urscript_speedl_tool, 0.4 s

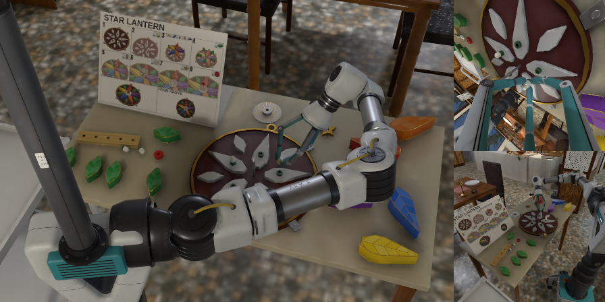R 110 1224 945, -56 78 -29, 73 30 -61, 13, tips 0 -15 199, 9 4 199, -12 7 199. Base. Camera 1304, -3 78 63, 100 4 0

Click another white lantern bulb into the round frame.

speedl(in_tool([0.017, 0.010, 0.023, 0.00, 0.00, 0.00]), a=5)
rq_move(255)
set_thumb([0.000, 0.000, 0.000])
set_index([0.000, 0.000, 0.000])
set_middle([0.000, 0.000, 0.000])
set_base([0.000, 0.000, 0.000])
